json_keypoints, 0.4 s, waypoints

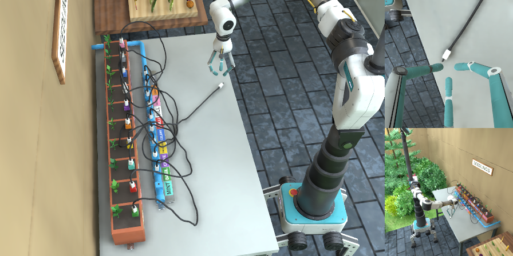R 456 -411 873, 0 0 -100, 80 -60 0, 26, tips 0 -20 200, 17 10 199, -17 10 200. Base. Camera 591 1044 2294, 0 -62 -78, -100 0 0
{"arm": {"points": [455.9, -411.0, 992.7, 437.8, -397.1, 872.7, 474.9, -424.7, 872.8], "thumb": [0.0, -19.7, 199.5], "index": [16.8, 9.6, 199.2], "middle": [-16.9, 9.6, 199.5]}, "base": [0.0, 0.0, 0.000]}

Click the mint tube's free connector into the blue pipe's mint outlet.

{"arm": {"points": [456.0, -393.7, 956.7, 438.0, -379.2, 836.7, 474.8, -407.6, 836.8], "thumb": [0.0, -20.4, 199.5], "index": [17.1, 9.7, 199.3], "middle": [-16.5, 9.9, 199.5]}, "base": [-0.1, -0.2, 0.000]}
